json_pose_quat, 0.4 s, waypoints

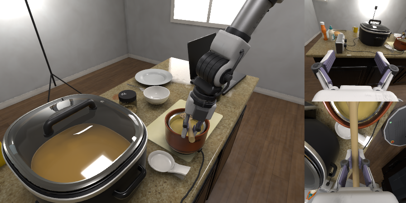R 495 -294 199, 17 -5 -98, -92 34 -18, 13. L 601 346 273, 62 -78 -7, -77 -63 7, 96. Camera 661 90 587, -11 -82 -55, -99 14 -1
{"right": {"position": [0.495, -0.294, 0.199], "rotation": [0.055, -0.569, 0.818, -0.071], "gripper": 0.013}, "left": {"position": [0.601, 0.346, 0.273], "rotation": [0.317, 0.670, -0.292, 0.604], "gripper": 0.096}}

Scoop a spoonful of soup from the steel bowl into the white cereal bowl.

{"right": {"position": [0.497, -0.307, 0.181], "rotation": [0.091, -0.539, 0.836, -0.052], "gripper": 0.000}}
